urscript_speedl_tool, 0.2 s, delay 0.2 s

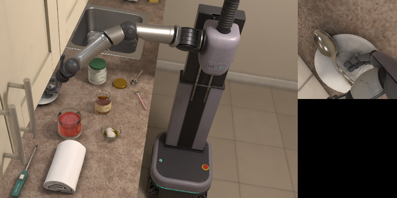R -362 1133 1226, -96 27 -6, 27 96 3, 60, tips 12 3 105, 20 76 105, 6 76 105, -8 34 55. Camera 1193, 8 68 73, 99 -12 0

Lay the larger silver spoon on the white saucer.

speedl(in_tool([0.000, 0.000, 0.000, 0.00, 0.00, 0.00]), a=5)
rq_move(65)
set_thumb([0.000, 0.000, 0.000])
set_index([0.000, 0.000, 0.000])
set_middle([0.000, 0.000, 0.000])
set_ring([0.000, 0.000, 0.000])
